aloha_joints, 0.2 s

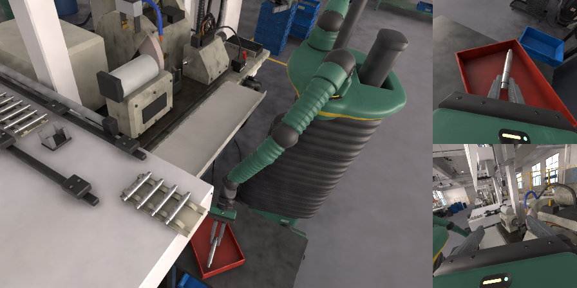R joints 105 53 45 102 39 85 46, 361 -410 1379, 61 79 -7, 80 -61 2, 110. L joints 63 124 33 47 32 -47 142, 341 624 764, 2 68 -73, 100 -3 0, 19. Torso joints 926. Base. Camera 353 1183 1878, 6 -71 -70, -97 -21 12
[1.098, 2.158, 0.579, 0.819, 0.554, -0.826, 2.471, 0.17, 1.830, 0.925, 0.783, 1.787, 0.674, 1.485, 0.799, 1.00, 0.926, 0.000, 0.000, 0.000]

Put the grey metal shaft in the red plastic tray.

[1.071, 2.204, 0.587, 0.735, 0.553, -0.797, 2.466, 0.00, 1.831, 0.926, 0.782, 1.786, 0.674, 1.487, 0.798, 1.00, 0.926, 0.000, 0.000, 0.000]
